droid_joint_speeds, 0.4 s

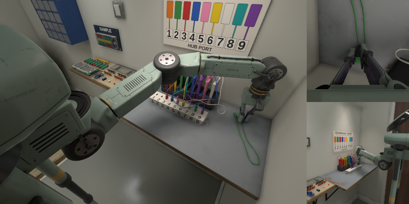R joints 7 103 100 58 -106 -88 -81, 764 -382 31, 0 0 -100, -30 95 0, 12. Torso joints 585. Base. Camera 168 -330 534, 58 47 -66, 60 -80 -4

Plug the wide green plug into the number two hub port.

[0.00, 0.00, 0.02, 0.01, -0.01, 0.02, 0.01, 0.93, 0.000, 0.000, 0.000, 0.000]
